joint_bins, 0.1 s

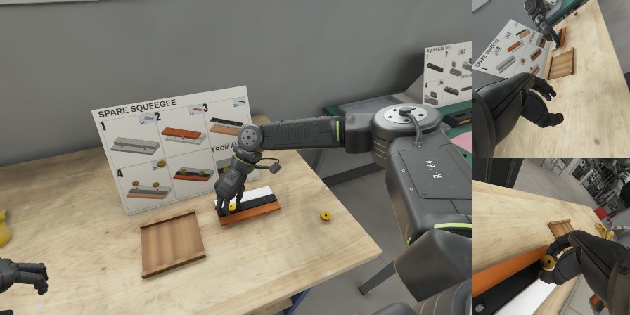R joints 90 45 -110 94 128 -60 -85, 456 -135 919, 0 1 -100, -45 89 0, 35, tips 13 16 105, 20 63 106, 6 63 105, -8 34 56, -18 33 50. L joints 117 100 -119 138 96 -56 -19, 342 270 1011, 0 0 -100, -57 82 0, 34, tips 12 -16 104, 20 -62 105, 5 -62 105, -8 -34 56, -18 -33 50. Torso joints 748. Base. Head -20 43. Camera 131 -28 1423, 69 -25 -68, -34 -94 0

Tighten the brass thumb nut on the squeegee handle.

128 127 128 127 128 128 128 104 128 129 128 128 126 128 128 127 128 128 128 128 128 128 128 128 128 128 128 128 128 128 106 128 128 128 128 128 128 128 128 128 128 128 128 128 128 128 128 128 128 128 128 128
